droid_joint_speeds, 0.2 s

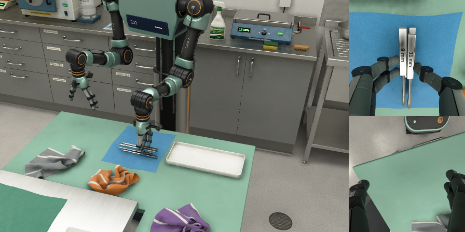R joints 0 -9 115 -10 -114 -94, 400 -204 958, 0 0 -100, 0 100 0, 126, tips 0 -75 146, 12 74 147, -12 74 147. L joints 10 -6 90 -6 -101 -170, 473 199 895, 0 0 -100, 98 18 0, 20, tips 0 19 145, 12 -19 146, -12 -18 146. Torso joints 860. Base. Camera 1507 936 1884, -73 -41 -55, -50 87 1

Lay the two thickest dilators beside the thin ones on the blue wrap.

[0.00, 0.00, 0.00, 0.00, 0.00, 0.00, 0.00, 0.000, 0.000, 0.000, 0.000, 0.000, 0.000, 0.000, 0.000, 0.000, -0.03, 0.02, -0.01, 0.02, 0.08, -0.04, 0.96, 0.000, 0.000, 0.000, 0.000, 0.000, 0.000, 0.000, 0.000, 0.000, 0.000, 0.000, 0.000, 0.00]
